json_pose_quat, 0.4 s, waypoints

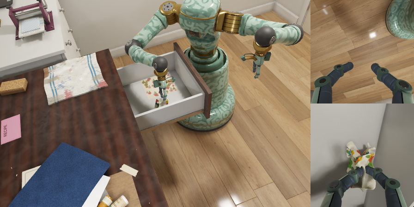R 510 -34 638, 33 15 -93, 54 78 32, 0, tips 0 -3 97, 0 7 98. L 400 330 815, 0 0 -100, -94 -34 0, 22, tips 0 17 97, 0 -16 97. Camera 1202 358 1528, -55 -35 -76, -43 90 -10
{"right": {"position": [0.510, -0.034, 0.638], "rotation": [0.135, 0.307, 0.934, 0.126], "gripper": 0.000, "thumb": [0.000, -0.003, 0.097], "index": [0.000, 0.007, 0.098]}, "left": {"position": [0.400, 0.330, 0.815], "rotation": [0.001, -0.819, 0.573, -0.002], "gripper": 0.022, "thumb": [0.000, 0.017, 0.097], "index": [0.000, -0.016, 0.097]}}

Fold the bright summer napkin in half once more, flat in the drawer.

{"right": {"position": [0.510, -0.033, 0.637], "rotation": [0.133, 0.386, 0.903, 0.131], "thumb": [0.000, 0.011, 0.090], "index": [0.000, -0.013, 0.087]}, "left": {"gripper": 0.023, "thumb": [0.000, 0.017, 0.096], "index": [0.000, -0.017, 0.097]}}
